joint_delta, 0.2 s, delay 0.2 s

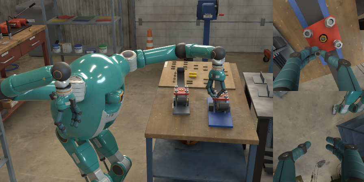R joints 115 136 -63 122 121 -108 -71, 267 -459 233, 0 0 -100, 0 100 0, 40, tips 0 -29 145, 12 28 146, -12 28 146. L joints 106 71 -61 77 -87 102 26, 592 322 124, 0 1 -100, 100 -9 0, 6, tips 0 13 145, 12 -8 146, -12 -13 146. Torso joints 383. Base. Camera 1116 -1247 886, -50 76 -41, 84 54 -4

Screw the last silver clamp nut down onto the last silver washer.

R500501500500500500499501t500500500i500500500m500500500 L492499515509496504006494t500483492i500513494m500512495 B500500500
